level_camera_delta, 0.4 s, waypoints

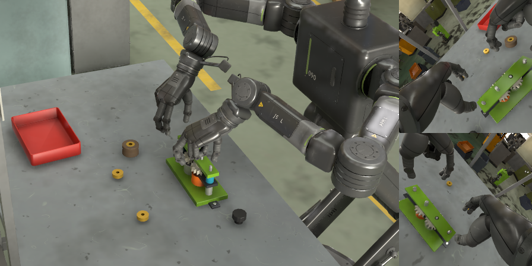R -8 968 1442, 3 100 -4, -68 -1 -73, 62, tips 15 8 124, 24 85 125, 6 85 125, -10 41 62, -22 40 56. L 51 966 1297, -2 100 6, 99 2 15, 62, tips 15 -8 124, 24 -86 125, 7 -85 125, -10 -41 63, -22 -39 57. Base. Camera 1106, 3 57 82, 100 -6 0

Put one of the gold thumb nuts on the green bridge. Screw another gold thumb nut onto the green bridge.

R400505460503457503501t500500500i500501500m500501500r500500503l500500503 L393524439494497497501t500501500i500500500m500499500r500501503l500500501 B500500500
